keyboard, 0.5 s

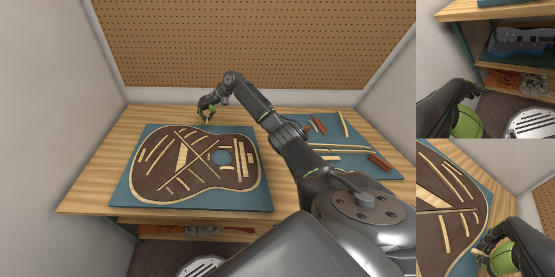R -7 465 590, 1 100 7, -98 0 18, 4, tips 15 36 124, 24 54 126, 6 56 125, -10 42 57, -21 41 52. L -254 660 -76, 37 92 11, 59 -14 -80, 96, tips 15 12 123, 21 -106 124, 4 -106 125, -13 -107 122, -28 -104 102. Base. Head -29 46. Camera 1433, 0 72 70, 100 0 0

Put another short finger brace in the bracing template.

R> d4 f5 s110 k8 q5 j2 x4
